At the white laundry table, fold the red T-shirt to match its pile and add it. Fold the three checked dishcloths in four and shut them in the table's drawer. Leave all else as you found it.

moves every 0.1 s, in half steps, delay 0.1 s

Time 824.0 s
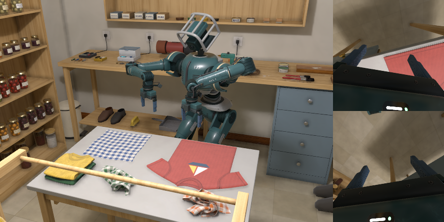C525 R465713716501600500565500424110e433664783 L528702639500600501566501425110e599624646

hold
R494478508498500501500 L497480505498500501500
R483442520497500505500 L492450512495500504500
R474416528494500508500 L489428518494500508500
R472408529492500509500 L487422519492500509500
R472410529494500508500e498452538 L489424518494500508500
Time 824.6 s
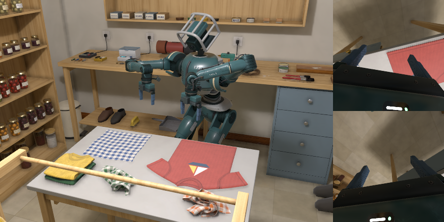C525 R459695721495600495565500424110e432657789 L525687642494600496566501425110e602620650

R475412529494500508500e502438543 L489424518492500506500
R475412529494498508500e506434544 L487424519492500506500
R475412529494498508500e511436543 L487424519494500508500
R472412529494500508500e512446542 L487424519494500508500
R472410529494500508500e518442543 L487424516492500509500
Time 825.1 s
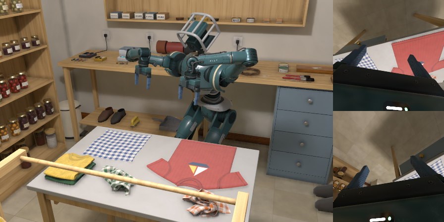C525 R453674728488599489566500425110e434641801 L522669646488599490566501425110e604613655

R472410529494500508500e520446538 L487422519492500509500
R474410528494500508500e521450537 L489424518494500508500
R474412528494500508500e525448539 L489424518492500506500
R475412529494500508500e528450536 L486424517492500506500
R473410530492500509500e534448537 L487424519492500506500
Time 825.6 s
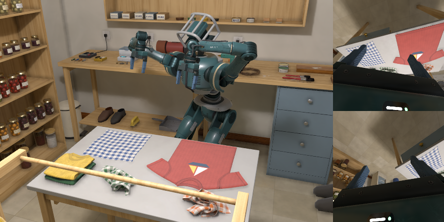C525 R446650736481597483566500425110e440627811 L519648651481597483566500425110e603606662

R472412529492500509500e535450536 L487424519494500508500e489488512
R481434521495500507500e525466520 L490444513495500507500e492498499
R492470509 L495476504
hold
hold
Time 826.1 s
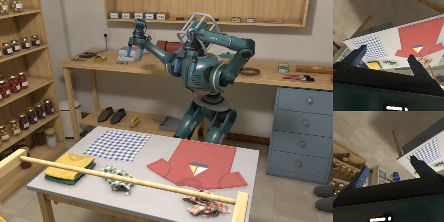C525 R441636740477595480566500425110e446620816 L517636654477595480566500425110e602604663

hold
B502501504
L500500500 B506505515
B513509530
B519514544
B524518556
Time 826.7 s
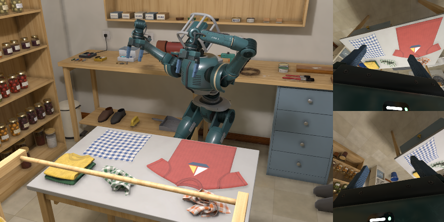C525 R442636729478595478570500429110e440620801 L523636648478595478570500429110e608604661

B528521566
B530523572
B531524574
B531524573
B529523569
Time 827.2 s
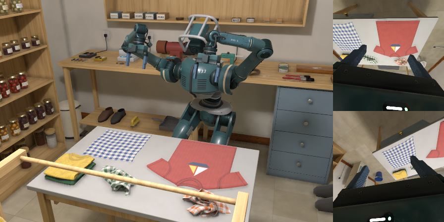C525 R454637677485595473587500451110e432620750 L554636621485595473587500451110e630605659

B526520562
B521516553
B516512540
B511508525
B505503510
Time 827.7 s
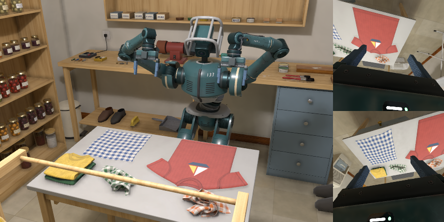C525 R468637649490595471594500467110e434620716 L576637610490595471594500467110e646605660

hold
hold
hold
hold
hold
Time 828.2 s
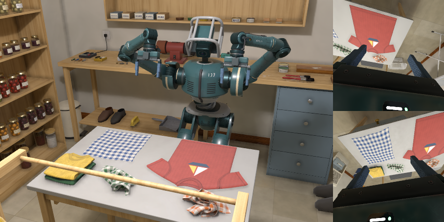C525 R469636648490595471595500467110e434620716 L577636610490595471595500468110e646604660

hold
R500496500 L500496500
R500482500e500482500 L500482500e500482500
R500464500e500464500 L500464500e500464500
R500452500e500454500 L500452500e500454500
R500450500e502454499 L500450500e498454501
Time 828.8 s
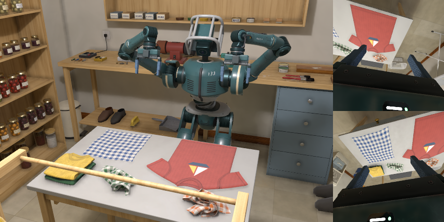C525 R469631648490595471595500467110e435614715 L577631610490595471595500468110e646598660

R500452500e502456499 L500452500e498456501
R500462500e498460501 L500462500e502460499
R500480500e497472503 L500480500e504470499
hold
hold
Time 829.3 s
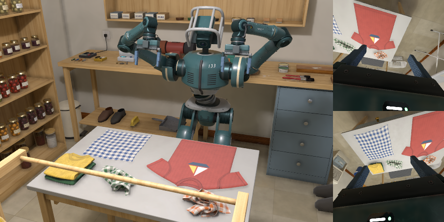C525 R469622648490595471595500467110e434605716 L577622610490595471595500468110e646589660

hold
hold
hold
hold
R505502496500502497500
R513506491499504493500
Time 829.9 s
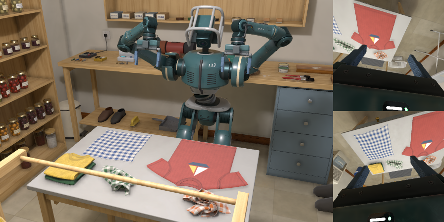C525 R469622647490595471594499467110e434605715 L577622610490595471595500468110e646590660

R522512486498506488500
R530518483497508484500
R539522478497512479500e502500493
R549526474499516472500e504500489
R556528471501520467500e503502485
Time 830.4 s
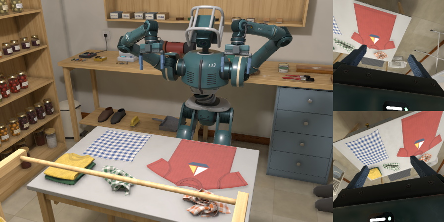C525 R478627642504595470589483458110e435606713 L577622610490595471595500468110e646590660

R565532468502522462500e502506480
R575532468503526458500e503508479
R581532468508532451500e505508478
R586530469513536447500e503510476
R589530469519540442500e504512473
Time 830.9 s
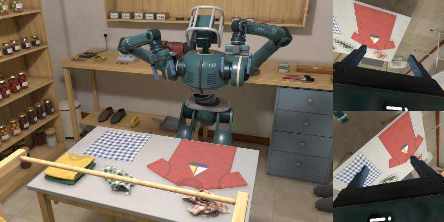C525 R498635634534589470561455435110e436608707 L577622610490595471595500468110e646590660

R592528469526544438500e504514471
R593524468531550434500e505516469
R592520466538554431500e505518469
R587516463545556430500e507518468
R578514460553560429500e508520467
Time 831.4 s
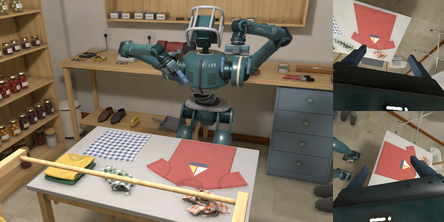C525 R524642623571564470489469406110e438612698 L577622610490595471595500468110e646590660

R569514455560562425500e507524468
R559516449564564424500
R546518443569566423500
R532516436572566421500
R516512426573568417500
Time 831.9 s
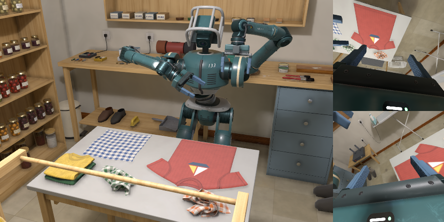C525 R536646610582535455443542429110e440618689 L577622610490595471595500468110e646590660

R500500411575572412500
R481486398573574407500
R462476388568576400500e521524463
R443476386562578397500
R428484393559578397500
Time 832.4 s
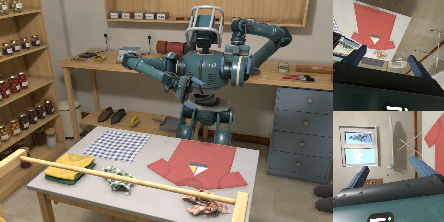C525 R527643581552510415502599513110e445624680 L577622610490595471595500468110e646590660

R418504407557576397500e527522467
R417526427554576399500e528520468
R421546447550576405500e528524468
R427562467548574412500e528522471
R436574486545572420500e528522474
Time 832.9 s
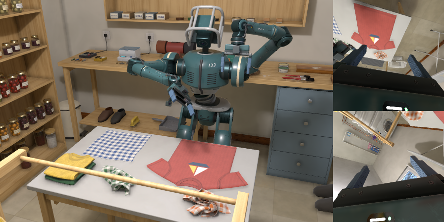C525 R507654566501531405587547517110e452630672 L577622610490595471595500468110e646589660

R447580503541570428500e526520478 L500500500
R457584518541566437500e524522479
R465586530540564445500e523522481
R471588537538560455500e521526482
R477588541538554465500e521526485
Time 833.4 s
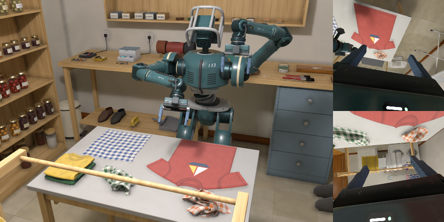C525 R497674572477565427596502472110e459636666 L577622610490595471595500468110e646589660

R482586544538548470500
R486578546535540476500
R488568544531534481500
R491558539527528488500
R496546529522520492500
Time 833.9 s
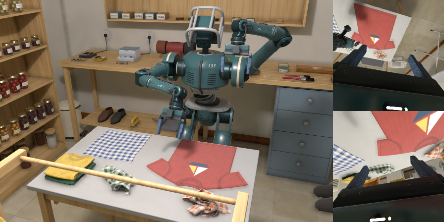C525 R494694584472587460579497439110e462644664 L577622610490595471595500468110e646590660

R498532520516512494500
R498516513509506498500
R498504504502502499500
hold
R500500500500500500500
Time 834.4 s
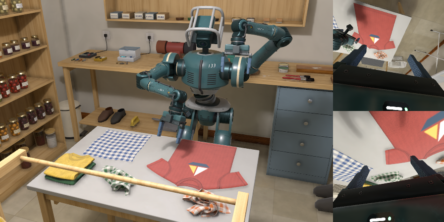C525 R494698587472591468575500434110e463646663 L577622610490595471595500468110e646590660

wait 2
L504500499
L513500497500498500500
L523500493499494498500
L535502491497492500500e517500514
L546504490497490500500e524500522
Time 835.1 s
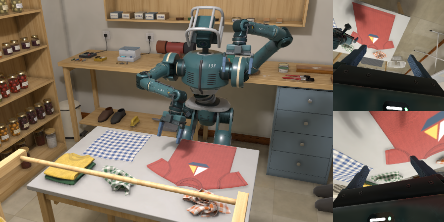C525 R494698587472591468575500434110e463646663 L581622609491595470596499471110e648591662

L556504489496488498500e528506524
L565508487497486497500e529512525
L572512489499484498500e535516528
L582516491500484500500e540520532
L587520494500484500500e541524533
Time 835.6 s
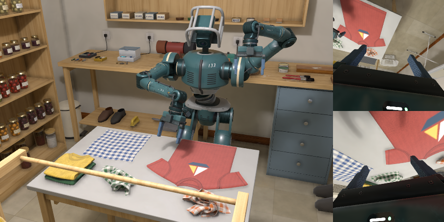C525 R494698587472591468575500434110e463646663 L599625606496594467599498483110e657594669

L588528496501484502500e543530535
L587536500504484502500e543536532
L585544504504486502500e544542531
L582554507507488502500e545548528
L573562509508490504500e541552523
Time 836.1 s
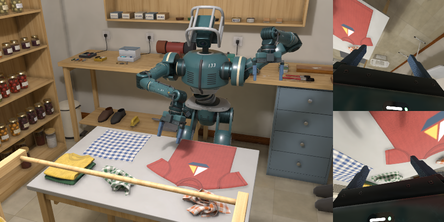C525 R494698587472591468575500434110e463646663 L622635606498595470600501496110e669605677

L562570511510492505500e538558520
L549576514511496507500e533562511
L534580516514502507500e529562507
L520584514514506507500e526566499
L503586513512508505500e519564492
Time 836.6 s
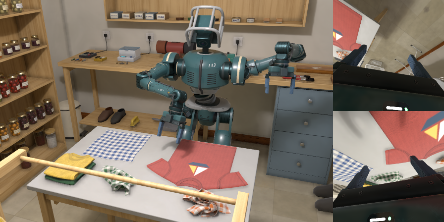C525 R494698587472591468575500434110e463646663 L633653609493598479600507498110e678622680

L490584513513512502500e515564484
L478580514513516502500e509560477
L466574513511520504500e505560472
L458570512510524502500e500556466
L452562512508526501500e496548461
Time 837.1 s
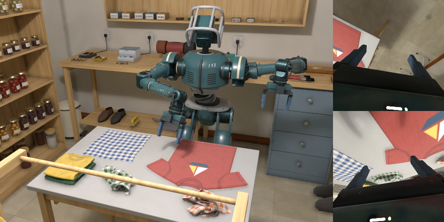C525 R494698587472591468575500434110e463646663 L627675613487599491598511485110e680638674

L451556513507526499500e492538460
L449548514506528498500e488532458
L449542514505528496500e485528458
L454534513503526495500e483524459
L456528513502526493500
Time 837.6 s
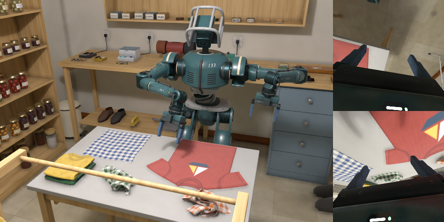C525 R494698587472591468575500434110e463646663 L614688616488599499592511461110e677647663

L461526512499526493500
L465522511499524493500
L472516511499520493500e484504469
L477512509499518493500
L480510507498516494500e489486478
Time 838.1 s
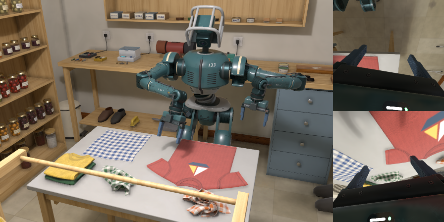C525 R494698587472591468575500434110e463646663 L605694619495600501582504442110e672650654

Re499500498 L485510507499514496500e491476484
L490504503499510496500e494480487
L493504504500506497500e495494488
L495504504500504497500e496500493
Le497500497
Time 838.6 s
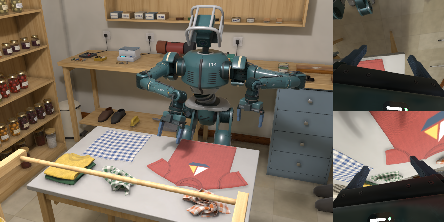C525 R494698587472591468575500434110e463646663 L602695621500600500575500434110e670647651

L500500500
hold
hold
hold
B505499507
B516499520
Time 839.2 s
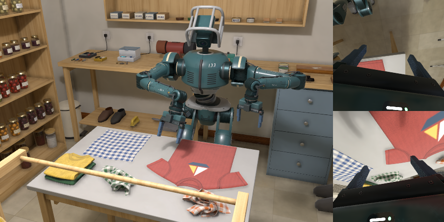C525 R494698587472591468576500434110e463646662 L602696621500600500575500434110e670647651

B529499537
B541499552
B549498563
B553498568
B554499568
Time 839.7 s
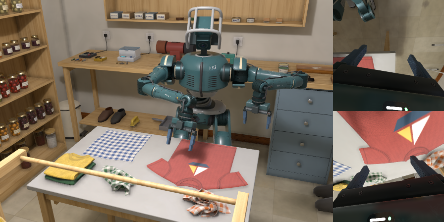C525 R515698556479591463587500451110e470646625 L614695611500600500587500450110e676647654

B550499563
B542499554
B531499541
B518499525
hold
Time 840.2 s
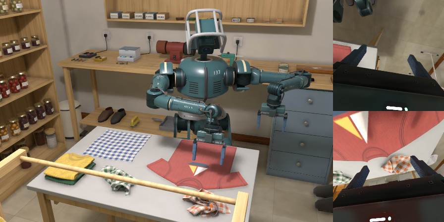C525 R539698533486591460594500466110e483646592 L627696604500600500594500466110e680647658

hold
hold
hold
hold
hold
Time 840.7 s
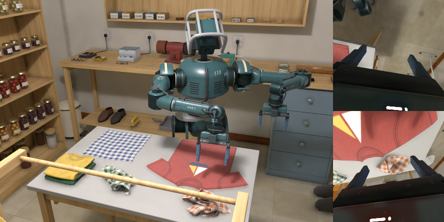C525 R540698533486591460594500467110e483646592 L627696604500600500594500466110e680647658

R499506498500500500460 L466506500500500500460
R499512496500500500460 L433514499500500500460
R496514493500500500460 L416518497500500500460
R499514493500500500460 L416518500500500500460
R499512493500500500460 L416516500500500500460
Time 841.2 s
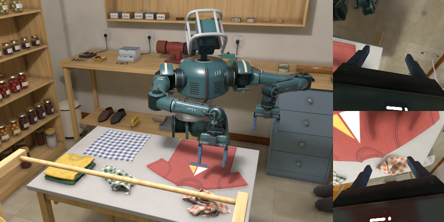C525 R539701531486591460594500467081e483648592 L612699604500600500594500467081e676649644

R498514494500500500460 L418516499500500500460
R498514494500500500466 L418516499500500500465e458508426
R499514496 L419518498e452506428
R500512494 L419516498
R498514494 L418516499
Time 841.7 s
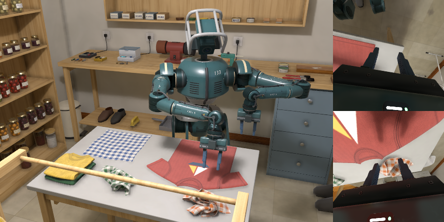C525 R539704530486591460594500467038e484649592 L590703604501600500594499467037e662652623

R496514493 L418516499
R498512494 L418518499500500503500
R498512494 L418518499
R498512494 L423514499
R499508496 L452508499
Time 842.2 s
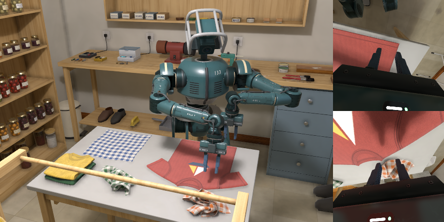C525 R538707528486591460594500467038e485651592 L570707604500600500594500467037e644656608

hold
hold
hold
R498522494 L500524503
R495546488 L502550506e501518504
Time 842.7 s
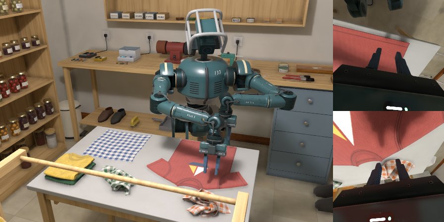C525 R538708528486591460594500467038e485652592 L566708604500600500594500467037e642658608

R494558484 L505560506
R494552484 L504554505
R498536491 L503538503
R500520497 L500522500
R499510498 L500512500
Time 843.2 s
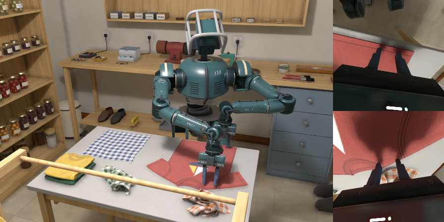C525 R537721525486591460594500467038e487658593 L567721605500600500594500467037e642663609

R500512500 L500512500
hold
L500512500
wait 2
R499508498502500499490 L500510500500500500490
R499506498502500499490 L500506500500500500490
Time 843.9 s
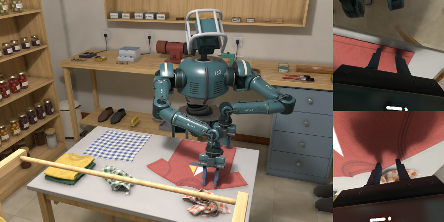C525 R537721525486590460594500467037e488659593 L567721605499600500594500467035e642663609

R499506498502500499490 L500506500502500499490
R500506500500500500494 L500506500502500499495
hold
hold
hold
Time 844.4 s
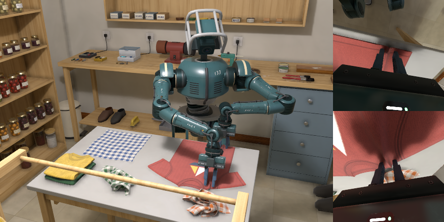C525 R537721525486590460594500467023e488659593 L567721605500600500594500467023e642663609

R501506502502500499492 L501506502500500500491
hold
hold
hold
R500506500501500502494 L502506499500500500494
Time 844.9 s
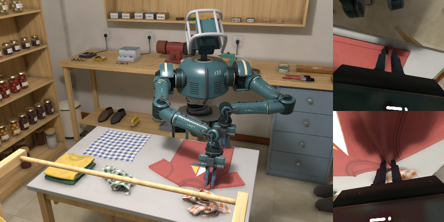C525 R537721525486590460594500467011e487659593 L567721606500600500594500467011e642663609

hold
hold
R498506501502500499500
R500506500502500499495 L501506502502500499495
hold
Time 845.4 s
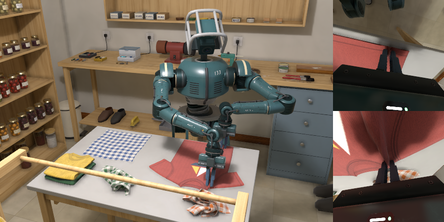C525 R537721525486591460594500467004e488659593 L567721605499600500594500467004e642663609

R500506500
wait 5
R500498500 L503498500
R503482500e500484497 L504482499
R504466499e502478496 L504466499
R504456499e500476497 L506458500
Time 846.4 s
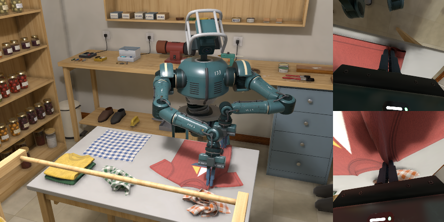C525 R537719525486591460594500467004e488656593 L567719605500600500594500467004e643661609

R506458498e503478497 L504458499
R505460496 L504460499
R504468499 L503468500
L503484500
R500496500
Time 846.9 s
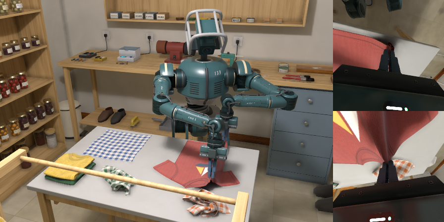C525 R539709524486591460594500467004e488652592 L568709605500600500594500467004e644657609

hold
hold
hold
R502488499497498497500 L502488499497500497500
R504472499496498495500 L504472499496500495500
R507454496494496492500 L507454499494500492500
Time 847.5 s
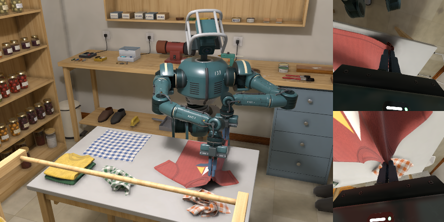C525 R539705524488590459595497468004e487651592 L569705605502600498594497467004e643655608

R512444495495494491500 L510444497492500491500
R515434496494494490500 L512436495492500488500e489444491
R515430496492494488500 L515430496491500487500e493420495
R517428496491494489500 L517430496490498488500e494416502
R519428494491494489500 L520430496492498488500e499412511
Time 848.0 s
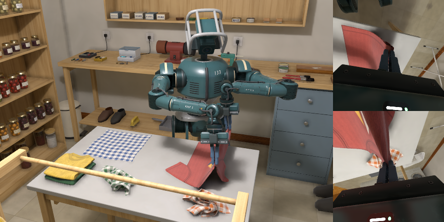C525 R543687523499588452596486474004e483645592 L573688604513599490594484468004e641639607

R522426492492494491500 L520428493492500488500e500406518
R522430492494494490500 L520428493492500488500e501416523
R522430492494494490500 L523430493491498489500e503424529
R525430492492494491500 L525432492494498490500e505420537
R528430492492494491500 L526430494494498490500e505426540
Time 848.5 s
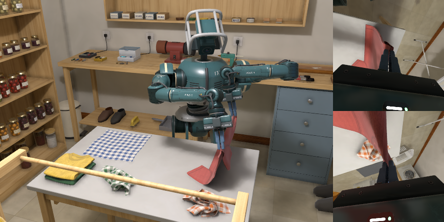C525 R550668521510584447595476480004e484637593 L579669601523596483592473470004e642616614

R529432491492494491500 L528432492494500490500e508436543
R528432489494494492500 L531432490492500491500e507436549
R532432491494494492500 L532432491492498491500e508438553
R533434490494494492500 L533432490492498491500e509448550
R535436489494494492500 L533434490494498490500e507454552
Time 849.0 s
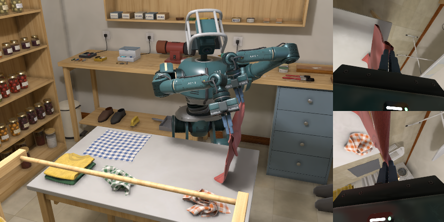C525 R557652518518580443594469486004e491630594 L587652599530593477590464473004e644600627

R532440488494496492500 L533440490495498491500e504454554
R529446491493496495500 L529446491496500493500e505466546
R525456492495496497500 L525456492496500495500e506482529
R519470494497498497500 L520468493496498495500
R510482497 L512482495
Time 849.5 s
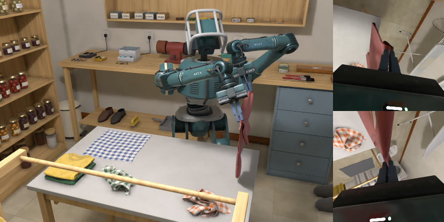C525 R564639516524577441593465491004e501624596 L594639597535590474588459476004e645593637

hold
hold
hold
hold
hold
